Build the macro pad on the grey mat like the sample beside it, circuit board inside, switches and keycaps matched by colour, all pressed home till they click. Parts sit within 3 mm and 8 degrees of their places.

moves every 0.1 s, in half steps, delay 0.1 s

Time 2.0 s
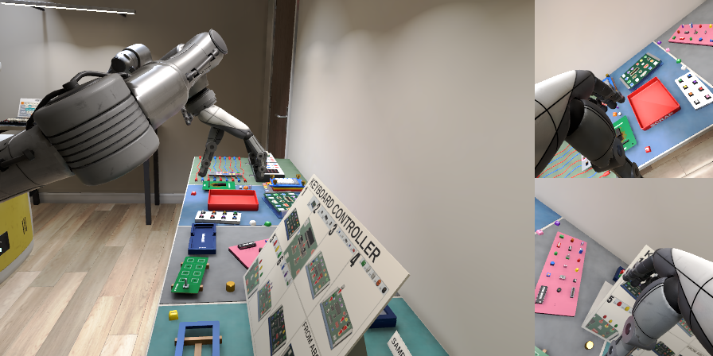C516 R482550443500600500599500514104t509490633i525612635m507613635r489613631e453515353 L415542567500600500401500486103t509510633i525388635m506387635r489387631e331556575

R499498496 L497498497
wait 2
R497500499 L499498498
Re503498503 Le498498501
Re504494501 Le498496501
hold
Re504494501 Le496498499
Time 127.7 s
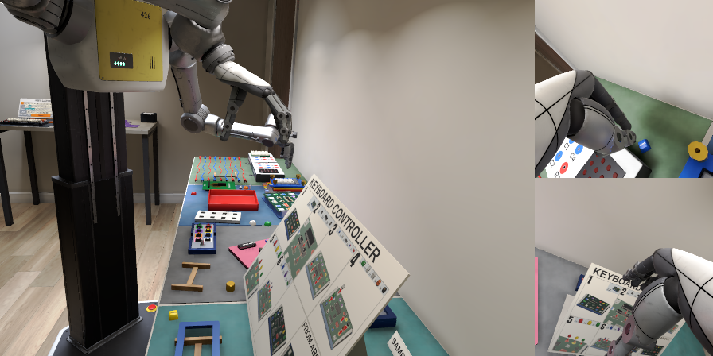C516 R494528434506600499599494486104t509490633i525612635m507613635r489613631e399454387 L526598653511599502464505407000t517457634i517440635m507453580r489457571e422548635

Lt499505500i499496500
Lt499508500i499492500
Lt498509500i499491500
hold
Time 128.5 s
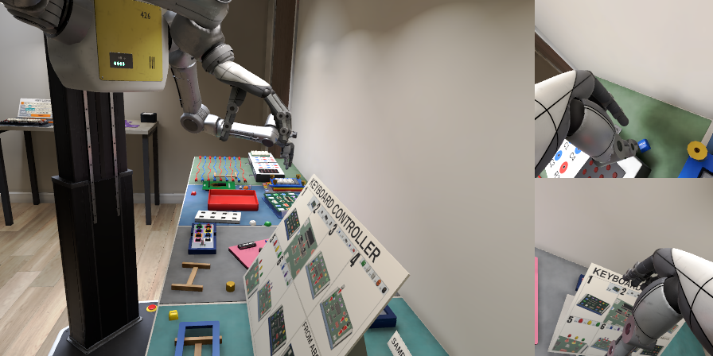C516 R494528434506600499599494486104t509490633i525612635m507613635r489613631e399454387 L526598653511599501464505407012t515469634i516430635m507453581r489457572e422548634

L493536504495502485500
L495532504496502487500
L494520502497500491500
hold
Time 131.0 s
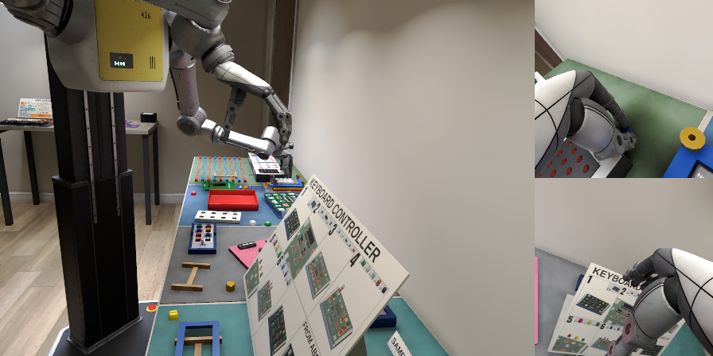C516 R494529433506600499599494486104t509490633i525612635m507613635r489613631e399454387 L527612653520598497465504407000t517459633i517433636m507453581r489457572e419551630

Lt499500500i500504499m500500499r500500499
Lt500500499i501505498m500500496r500500497
L485506505i501505498
L485502505m500500496r500500497
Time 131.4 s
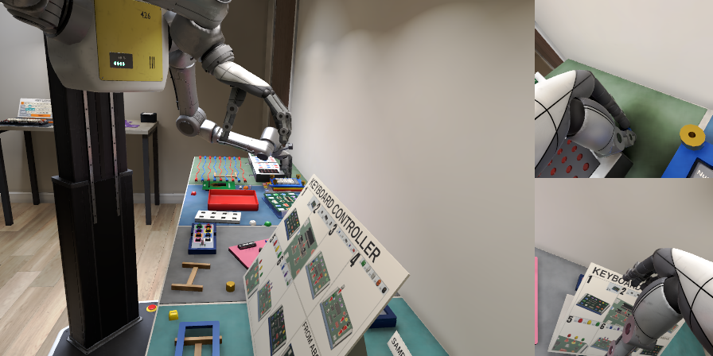C516 R494528434506600499599494486104t509490633i525612635m507613635r489613631e399454387 L527612653521598497465505407000t517457633i517434636m507453579r489456570e419551630

L485496505m500500497r500500497
L485486505
L486474503t499501500i500504499m500500498r500499498
L492460501500502500500m500500498r500499498
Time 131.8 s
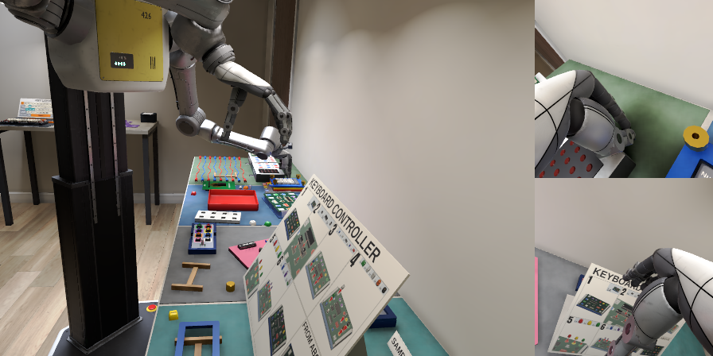C516 R494528434506600499599494486104t509490633i525612635m507613635r489613631e399454387 L526611653521598497465505407000t518455632i517438634m507453575r489456566e418551630

L497442499503502509500t499502501
L501442497508502516500
L503466497t499503502i499497502m499500507r500501507
L500488500501500504500t499504501i499498501
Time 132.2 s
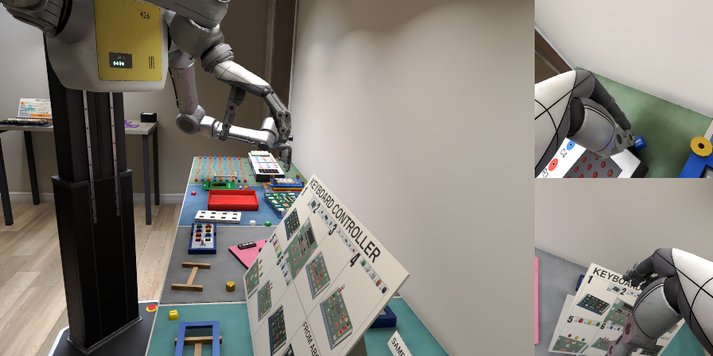C516 R494528434506600499599494486104t509490633i525612635m507613635r489613631e399454387 L525601654515599500464505407000t517457633i518440634m507453573r489455564e419549633

L498498501t500497499i500502499m500500504r500500504
Lt500501500i500502500m500500502r500500501
Lt500498500i500501500m500500501
L498496501t500501500i500498500
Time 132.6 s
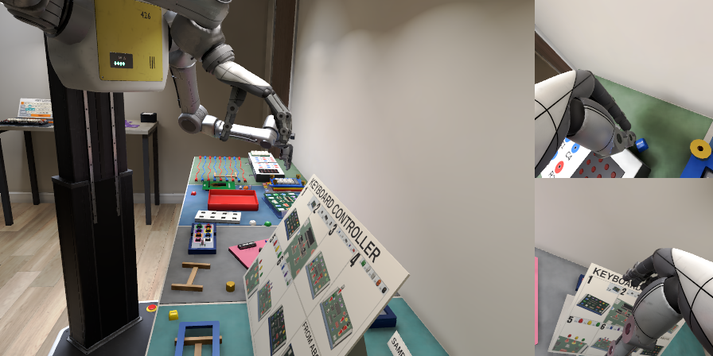C516 R494528434506600499599494486104t509490633i525612635m507613635r489613631e399454387 L526600653513599500463505407000t517458634i517440635m507453579r489456571e420548634

Lt499505500i499495500
Lt498510501i499491501
L497498499t498510501i499492501
Lt499506500
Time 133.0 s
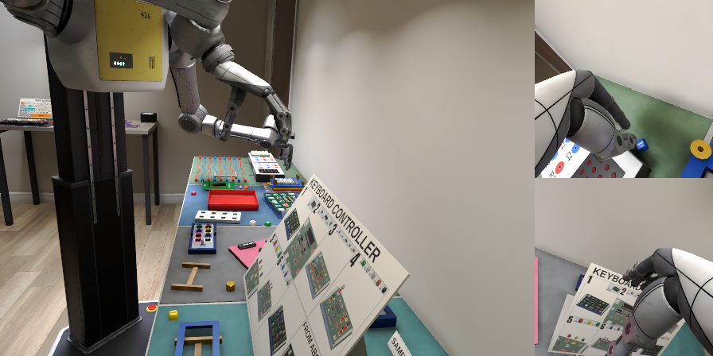C516 R494528434506600499599494486104t509490633i525612635m507613635r489613631e399454387 L526600653513599500463505407006t516465634i517433635m507453580r489457571e420548634

hold
hold
hold
L496514501498498494500
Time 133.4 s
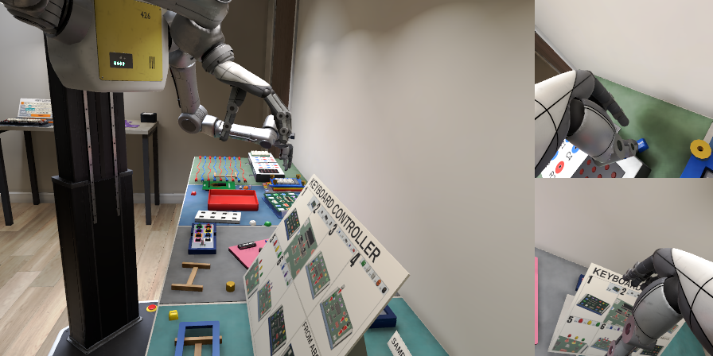C516 R494528434506600499599494486104t509490633i525612635m507613635r489613631e399454387 L526600653513599500463505407011t515469634i516430636m507453580r489457571e420548634

L493534504495496485500
L493534504495498485500
L494516502
hold
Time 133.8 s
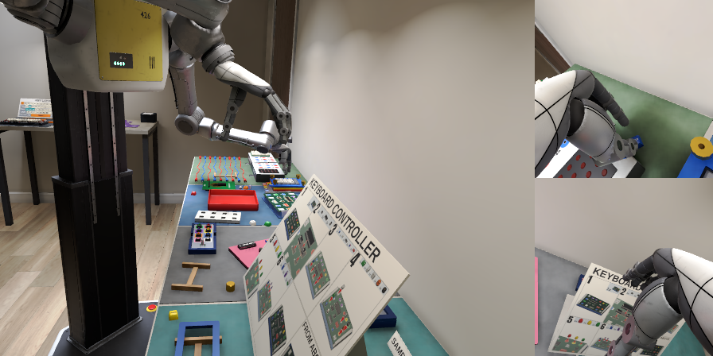C516 R494528434506600499599494486104t509490633i525612635m507613635r489613631e399454387 L525605654521598498465505406010t516468634i516430636m507453580r489457571e417550631

hold
L496518499
L496536499t500503501
L496540499
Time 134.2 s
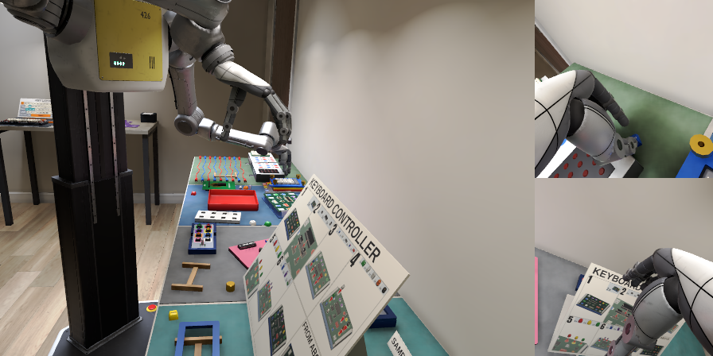C516 R494528434506600499599494486104t509490633i525612635m507613635r489613631e399454387 L526607654521598498465505406007t516465633i516430636m507453580r489457571e417550631

L492534501500500500500t499508502
L489530499t498510502
L490530501t498512502
Lt498515502
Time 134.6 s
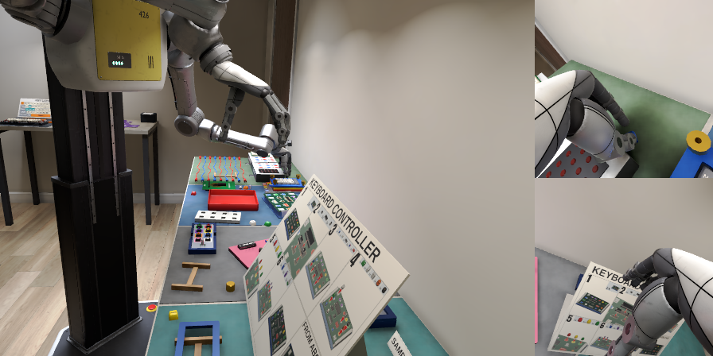C516 R493528433506600500599494486104t509490633i525612635m507613635r489613631e399455387 L526609653521598496465504406003t517461633i516430636m507453580r489457571e418551629

Lt497517502
L491530503t497518503
L490534501t497519503
L488538502t497519503
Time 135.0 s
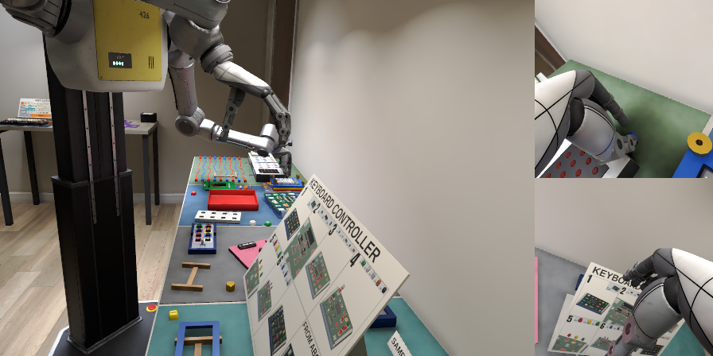C516 R494529433506600500599494486104t509490633i525612635m507613635r489613631e399455387 L526609654521598496465504406006t516464633i516430636m507453580r489457571e419551630

Lt497520502
L485538501t497521502
Lt497522502
Lt496523502
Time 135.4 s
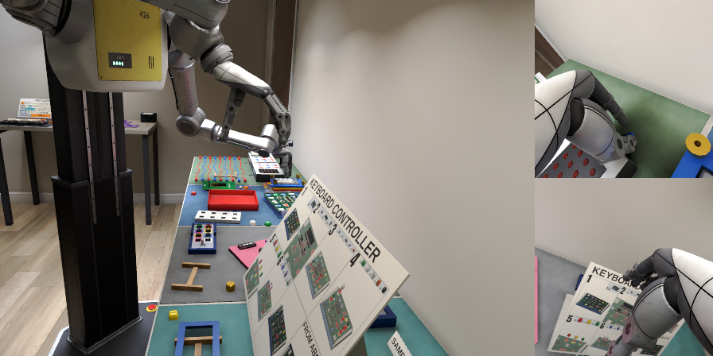C516 R494529433506600499599494486104t509490633i525612635m507613635r489613631e399455387 L527611654521598496465503406006t516464633i516430636m507453580r489457571e420551629

Lt498510503i500502500
Lt500499501i500506500
Lt501495500
Lt501497500i501506500
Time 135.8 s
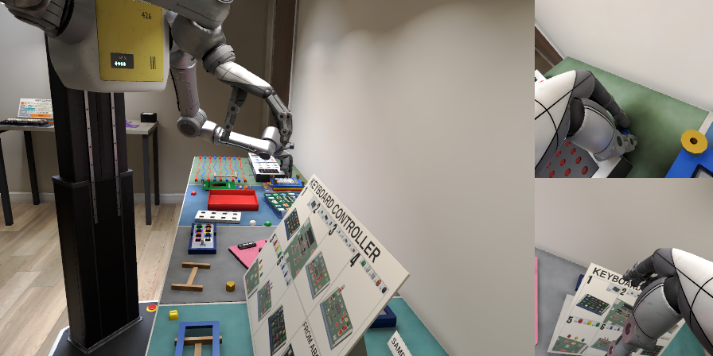C516 R494529434506600499599494486104t509490633i525612635m507613635r489613631e399454387 L527612653520598496466503406001t517461634i517434636m507453580r489457571e420552628

Li501504499
Lt500499500i501506498m500500497r500500497
Lt500498499i501506498
L483510506m500500496r500500497
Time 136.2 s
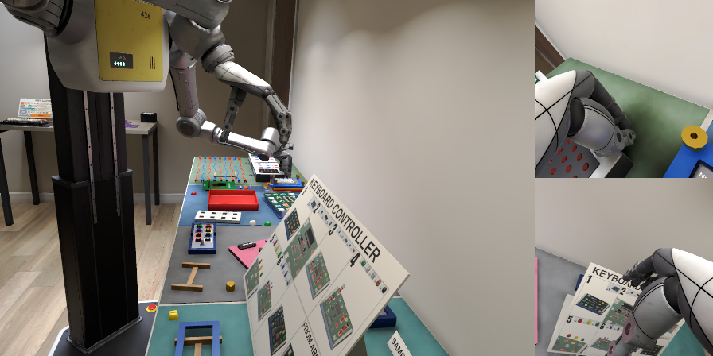C516 R494528434506600499599494486104t509490633i525612635m507613635r489613631e399454387 L527612653520598498466505406000t518454633i518440635m507453578r489456569e419552628

L485508505t499501500m500500497r500500497e489498504
Lt499502501m500500497e489498504
Lm500500497r500499497
L498498501500500500500
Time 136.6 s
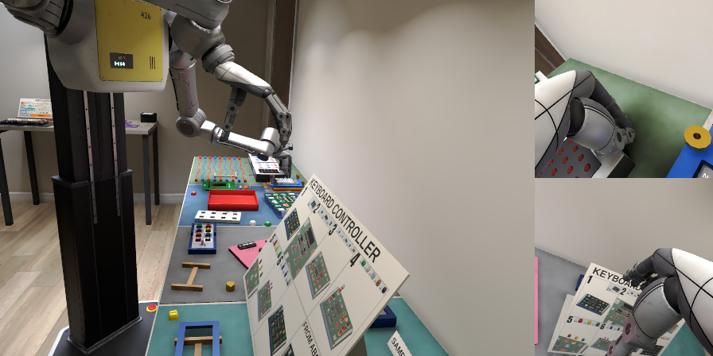C516 R494528434506600499599494486104t509490633i525612635m507613635r489613631e399454387 L527612654520598498466505406000t518454633i518441635m507452574r489456566e419552629

Lt499501500
hold
hold
hold
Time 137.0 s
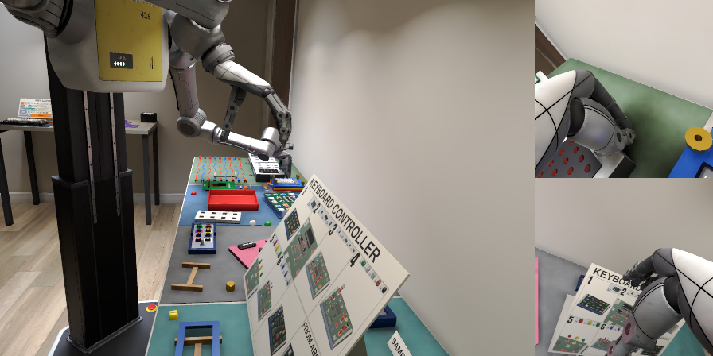C516 R494528434506600499599494486104t509490633i525612635m507613635r489613631e399454387 L527612654520598498466505406000t518455633i518441634m507452573r489455565e420552629

L502492499503502503500
L507484502506500511500t499504500i499498500m500500502r500500502
L511476501509500520500t498509501i498493501m500501505r500501505
L510472499509498527500t498511501i498490501m500500506r500501506
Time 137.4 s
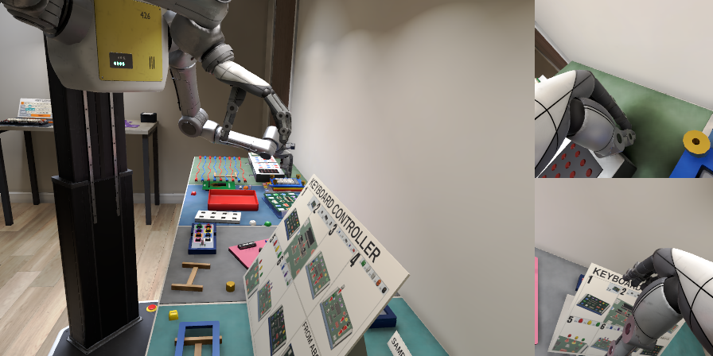C516 R494528434506600499599494486104t509490633i525612635m507613635r489613631e399454387 L527611654515599501466506406000t517457633i518440634m507453574r489456566e422551629

L508470497511498532500i499492501m500501504
L505474496511496532500t499505500m500500502
L503478495511496532500
L499482496512496534500
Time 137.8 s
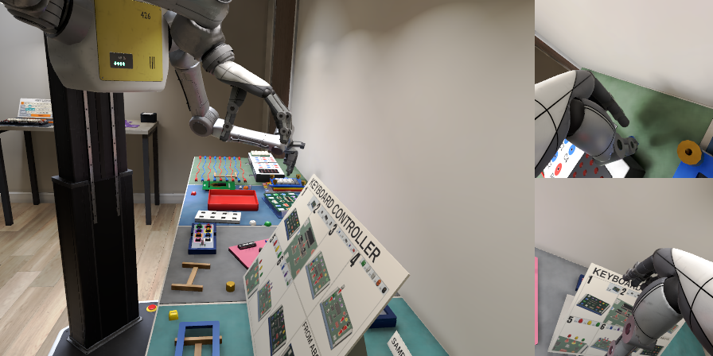C516 R494528434506600499599494486104t509490633i525612635m507613635r489613631e399455387 L528606654493599508466505406009t516468634i517431636m507453580r489456571e433550630

L499486498512498534500e563488498
L499492498510498530500
L499494498506498519500
hold
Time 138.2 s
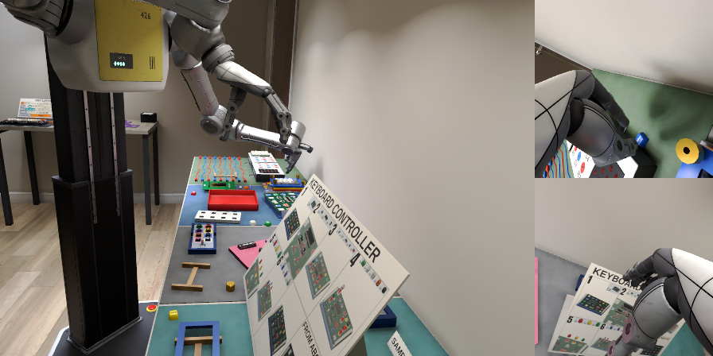C516 R494528434506600499599494486104t509490633i525612635m507613635r489613631e399454387 L528603654471594516467505406010t516468634i517431636m507453580r489456571e445548629

hold
hold
hold
L492504503499486492500
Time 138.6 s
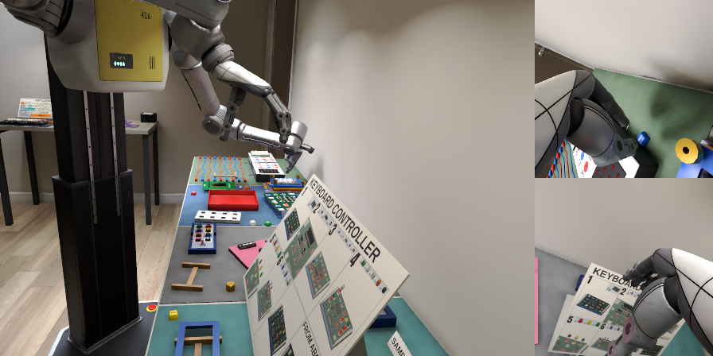C516 R494528434506600499599494486104t509490633i525612635m507613635r489613631e399454387 L528603654470594516467505406010t516468634i517431636m507453580r489456571e446548629

L485508507496472482500
L480510511496464476500
L479512512497464478500
L485518507497476486500
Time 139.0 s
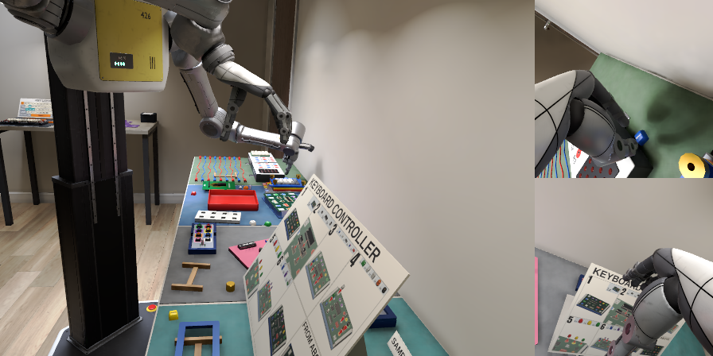C516 R494528434506600499599494486104t509490633i525612635m507613635r489613631e399454387 L526605655480598508487506401010t516468634i517431636m507453580r489456571e444550626

L492524503
L497524499
L497522499
L497518499
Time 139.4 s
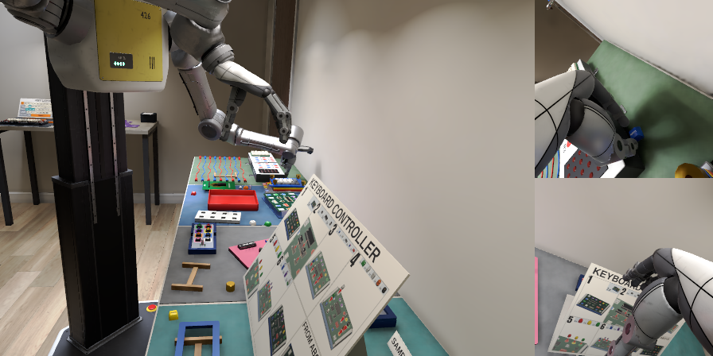C516 R494528434506600499599494486104t509490633i525612635m507613635r489613631e399454387 L524610656483598506494505400010t516468634i517431636m507453580r489456571e443552623

L497514499
hold
L497500499
Lt500500501
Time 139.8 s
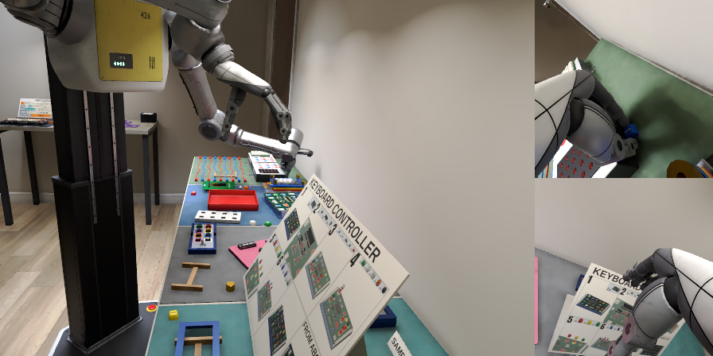C516 R494528434506600499599494486104t509490633i525612635m507613635r489613631e399454387 L524613655483598506494505400009t516467634i516431636m507453580r489456571e443552622

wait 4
L498502501t500501500
hold
Lt500502500
hold
Lt500499500i500502500
Lt501496500i501505500
Li501506500
Lt501495500i501506500
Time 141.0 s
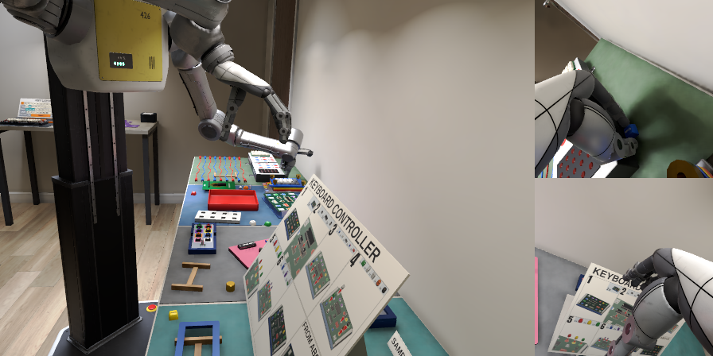C516 R494528434506600499599494486104t509490633i525612635m507613635r489613631e399455387 L524613655483598506494505400006t516467634i517434636m507453580r489456571e443552622

Lt501495500i500504500
Lt500498499i500502499
Lt500495498i500505498m500500498r500500498
Lm500500496r500500497
Lt501494499i501505499r500500497
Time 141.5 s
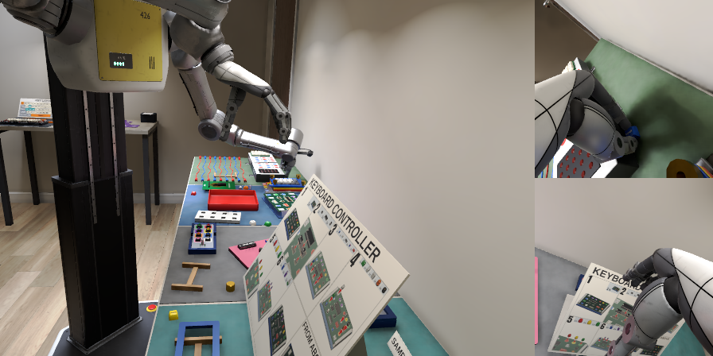C516 R494528434506600499599494486104t509490633i525612635m507613635r489613631e399455387 L524613655483598506494505400004t516466634i517438635m507453580r489456571e443552622

L498498501m500500497r500500497
L498494501m500500497r500499497
L499486503t500494499m500500497
L498474501e501494510
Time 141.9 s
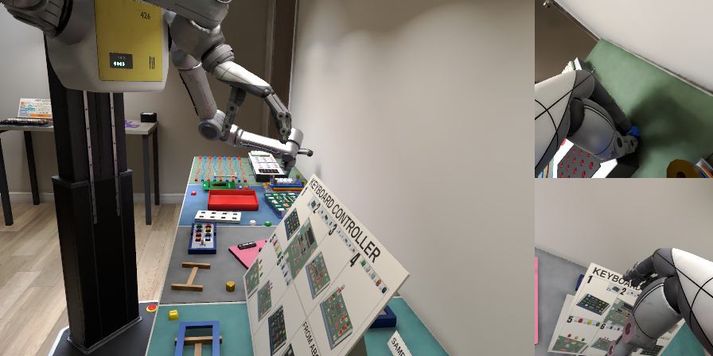C516 R494528434506600499599494486104t509490633i525612635m507613635r489613631e399455387 L525612655483598506494505400003t516465634i518438636m507453574r489456566e443552623

L498456501
L497442497500502500500t500495499i500504499r500500499
L492436477500514500500t500495499
L486442452500532500500t500496498
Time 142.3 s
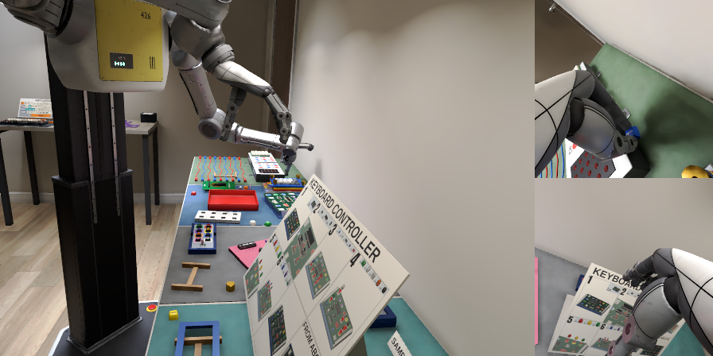C516 R494528434506600499599494486104t509490633i525612635m507613635r489613631e399454387 L525605655483598506493505400003t516465635i517438636m507453573r489455565e442551625

L480460422500554500500t500496498i501505498e441496524
L475476403500570500500e428492531
L472490393500578500500e429486533
L471498389498580501500t500494499e434482535
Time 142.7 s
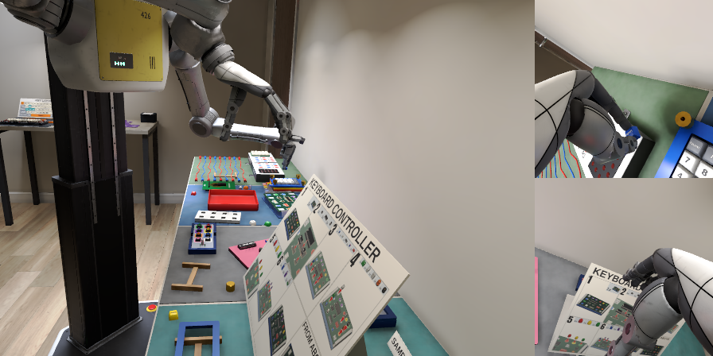C516 R494528434506600499599494486104t509490633i525612635m507613635r489613631e399454387 L521596639487598513454506411003t516465634i517439635m507453573r489455565e427550631

L471500389498582501500t500494499e443476538
L471502389498582501500t500494499e455470543
L469500390498582501500t500494499e467464545
L467502391498580501500e477462546
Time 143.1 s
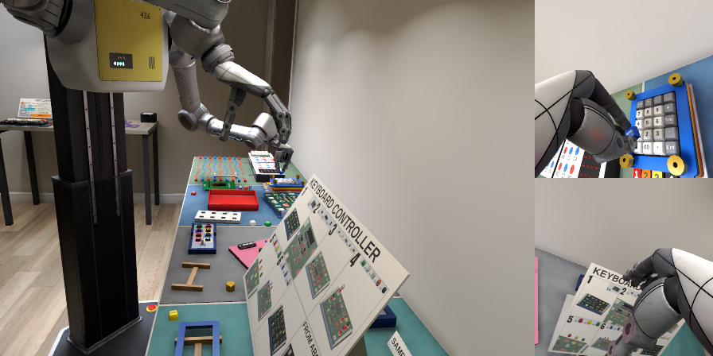C516 R494528434506600499599494486104t509490633i525612635m507613635r489613631e399455387 L517596620495598519417506444003t516465634i517438635m507453573r489455565e419546638

L466500393496580499500e490460546
L466500393496582499500e505458547
L464500394496582501500e520456546
L462500395498582501500e535456541
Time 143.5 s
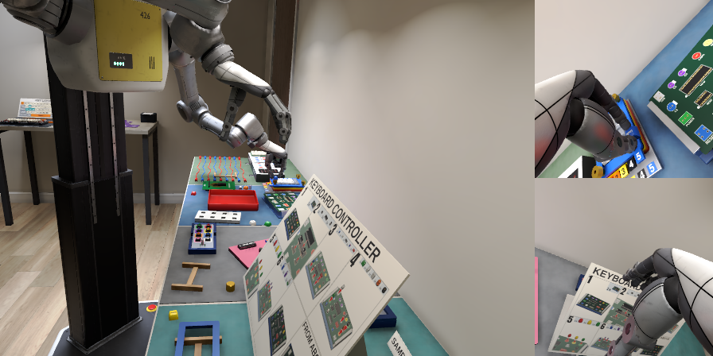C516 R494528434506600499599494486104t509490633i525612635m507613635r489613631e399455387 L511596598505598519400506497003t516465635i517438635m507453573r489455565e417538647

L461500397498582501500t500495499e551456538
L461500397498582501500t500495499e566458533
L459500398496582501500t500495498e583458527
L457500398497582503500t500495498
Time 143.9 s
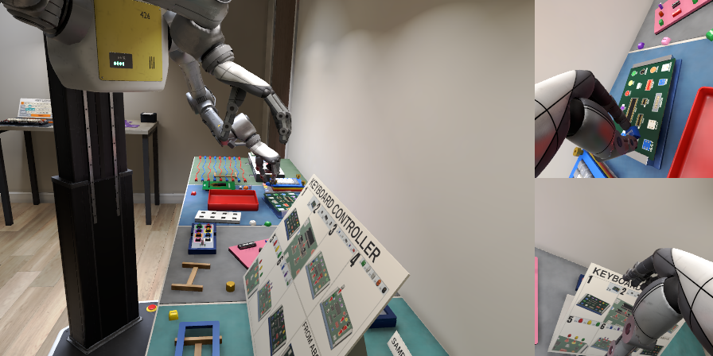C516 R494528434506600499599494486104t509490633i525612635m507613635r489613631e399455387 L504596577515598514415505552003t516465635i517438635m507453573r489455565e426530654

L458500400497582503500t500495499
L458500400499582503500t500495499
L454498402499580503500t500495499
L452498402499580503500t500494499
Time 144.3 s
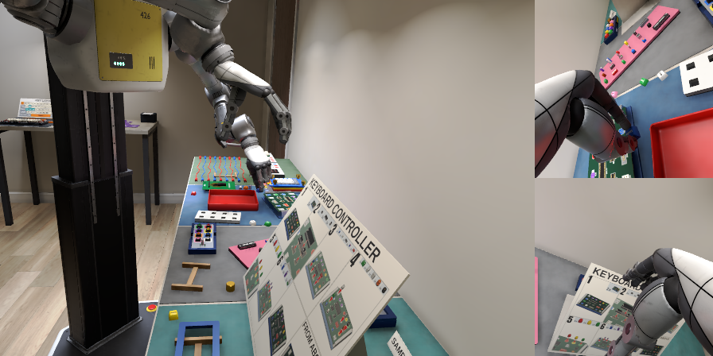C516 R494528434506600499599494486104t509490633i525612635m507613635r489613631e399455387 L495596555519598504457505590003t516465634i517438635m507453573r489455565e447522655

L452498402497582503500t500494499
L452498402497582503500t500495499
L453498404499582503500t500495498
L451498405501582502500t500495498
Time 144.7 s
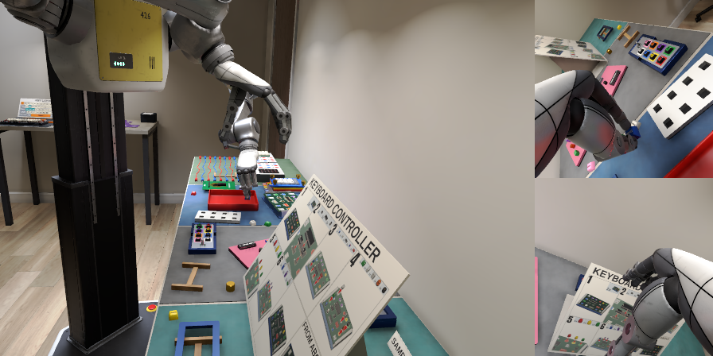C516 R494528434506600499599494486104t509490633i525612635m507613635r489613631e399454387 L484596532517598492519505598003t516465635i517438635m507453573r489455565e482515639

L451498405501580504500t500495498
L448498404501580504500t500495499
L449498405501580502500t500495499
L450498409501578502500t500494499
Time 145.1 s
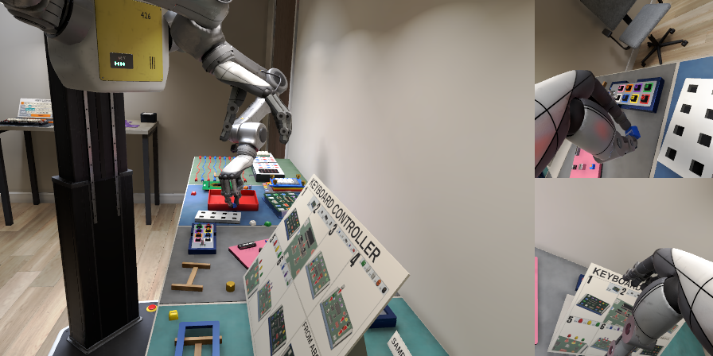C516 R494528434506600499599494486104t509490633i525612635m507613635r489613631e399454387 L474596512510598484569505573003t516465634i517438635m507453573r489455565e509504606

L460498425501564502500t500494499
L470498443503550501500t500495499
L476502453502542499500t500495498e516396292
L479504456501538497500t500495498e495436335
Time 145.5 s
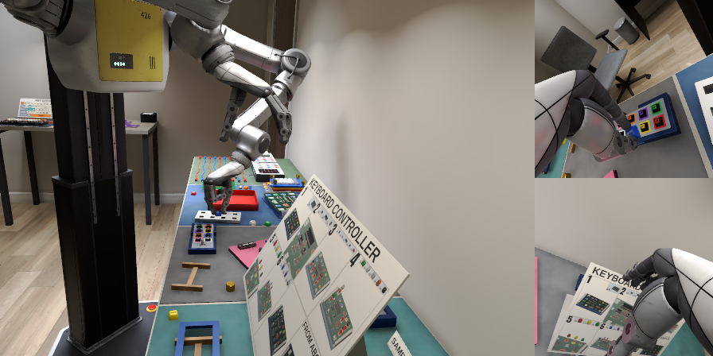C516 R494529433506600499599494486104t509490633i525612635m507613635r489613631e399454387 L466597499502598481591506541003t516465635i517438635m507453573r489455565e519490574

L475514458502534499500t499495498e483504406
L473520465503530501500t499495499e482550466
L483514482503518501500t499494499e489546491
L496504495t499494499
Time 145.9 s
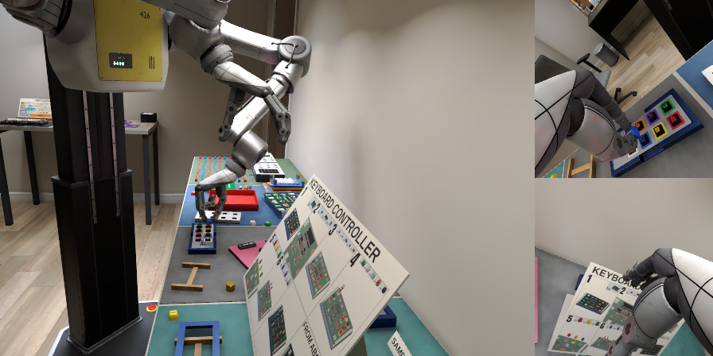C516 R494529433506600500599494486104t509490633i525612635m507613635r489613631e399454387 L462600490498598482598505517003t516465634i517438635m507453573r489455565e517486552

Lt499495499
Lt499495499i500504499
Lt499495498
Lt499495498r500500501
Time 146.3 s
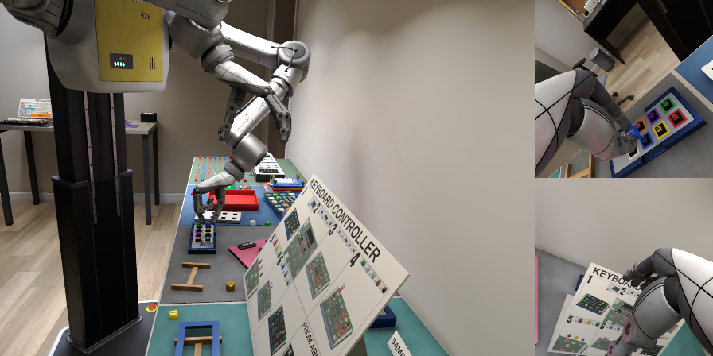C516 R494528434506600499599494486104t509490633i525612635m507613635r489613631e399454387 L461600490497598483599505514003t516465635i517438635m507453573r489455565e516488552

Lt499496499
Lt499496499
Lt499496499
L497498505t499495499i501504499
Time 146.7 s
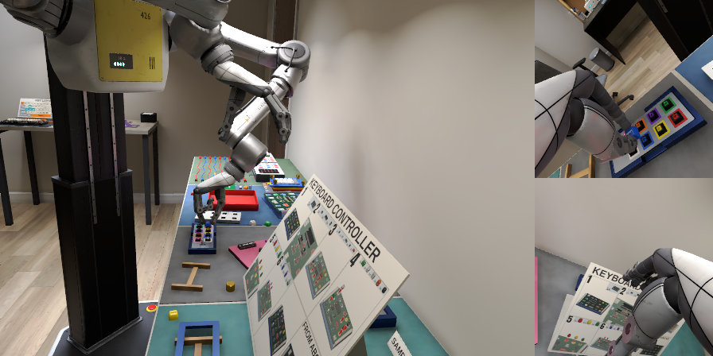C516 R494528433506600499599494486104t509490633i525612635m507613635r489613631e399454387 L461601489497598483599505515003t516465634i517438636m507453573r489455565e516488552

Lt499495499
L499500503t499495499
L498510501t499495499
L497524499498496501500t499496499
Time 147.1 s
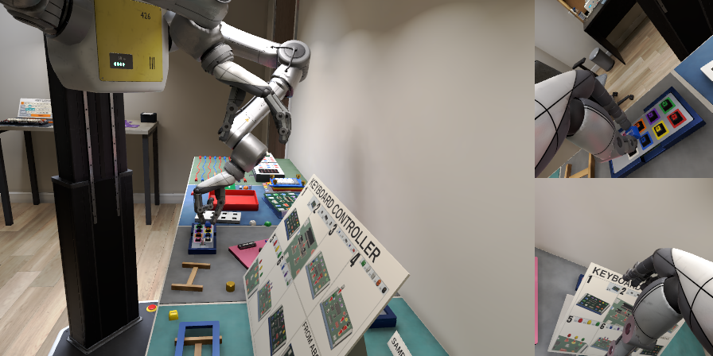C516 R494528434506600499599494486104t509490633i525612635m507613635r489613631e399454387 L461601490498598483599505515003t516465634i518438636m507453573r489455565e517488552

L497530499t499496499
L496524501t499496499
L498514501t499496499
Lt499496499
